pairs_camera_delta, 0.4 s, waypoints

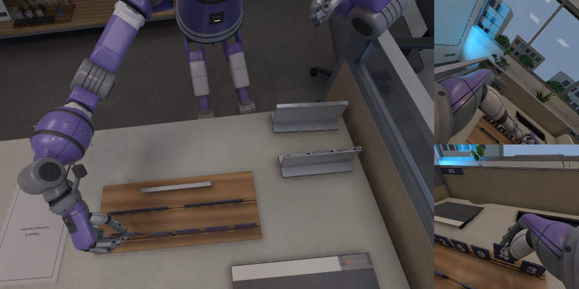R -235 221 607, 58 35 74, 8 88 -48, 0, tips 15 39 124, 24 54 125, 6 53 125, -10 40 59. L 107 -238 373, -72 69 8, -63 -70 35, 96, tips 15 12 123, 21 -106 124, 4 -106 125, -13 -107 122. Base. Camera 729, -7 -47 -88

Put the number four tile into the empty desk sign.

R: position x=+49 y=-47 z=-45 rotation rx=+0.0 ry=-0.8 rz=-0.1 thumb thumb_x=+1 thumb_y=+8 thumb_z=-3 index index_x=-1 index_y=-4 index_z=-2 middle middle_x=+0 middle_y=-4 middle_z=-2 ring ring_x=+0 ring_y=+2 ring_z=-4 | L: position x=+0 y=+0 z=+0 | base forward=+0 left=+0 turn_left=+0.0
